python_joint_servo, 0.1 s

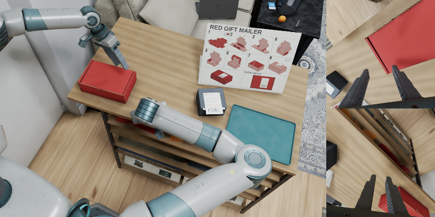R joints 84 40 -90 130 58 -79 49, 570 -106 1024, 43 18 -88, -65 75 -16, 24. L joints 98 31 -110 76 118 -59 21, 737 133 1025, 6 -40 -92, 26 89 -37, 57. Torso joints 777. Base. Camera 66 -375 2003, 48 21 -85, 44 -90 3
right.servo_j([1.470, 0.699, -1.569, 2.263, 1.010, -1.385, 0.855])
right.gripper.move(0.024)
left.servo_j([1.712, 0.538, -1.914, 1.318, 2.058, -1.034, 0.372])
left.gripper.move(0.057)
torso.move(0.777)
base.move(0.000, 0.000, 0.000)

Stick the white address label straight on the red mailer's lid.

right.servo_j([1.489, 0.852, -1.673, 2.347, 0.771, -1.288, 0.530])
right.gripper.move(0.026)
left.servo_j([1.803, 0.450, -2.038, 1.262, 1.996, -1.148, 0.649])
left.gripper.move(0.053)
